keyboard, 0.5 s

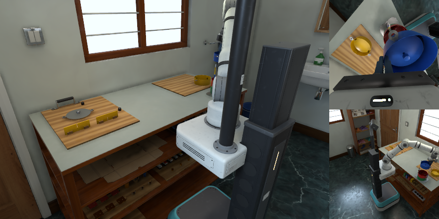R 379 265 1439, -17 99 -2, 16 1 -99, 4. Base. Camera 541, 0 43 90, 100 1 0

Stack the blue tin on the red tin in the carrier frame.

> f41 s1 k1 x4
